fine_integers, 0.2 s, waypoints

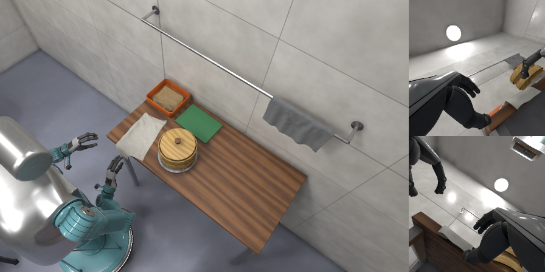R 392 7 -8, 97 22 -7, 7 2 100, 52, tips 15 13 125, 21 80 126, 4 81 126. L 383 179 25, 83 -48 -28, -24 13 -96, 53, tips 15 -13 124, 21 -81 126, 4 -81 126. Base. Camera 120 -665 1372, 42 27 -87, 61 -79 6
39162,697,-766,11463,14273,13266,5242,1481,1295,12460,2149,8018,12564,412,8055,12563,38315,17913,2511,-10658,18342,-13837,5345,1453,-1277,12439,2146,-8109,12558,420,-8134,12559,0,0,0

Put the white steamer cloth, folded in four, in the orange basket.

39606,756,-969,11472,14288,13243,5204,1503,1322,12459,2146,8027,12564,411,8043,12561,38320,17921,2510,-10669,18406,-13767,5333,1465,-1251,12438,2142,-8131,12559,424,-8152,12560,32,1,-1
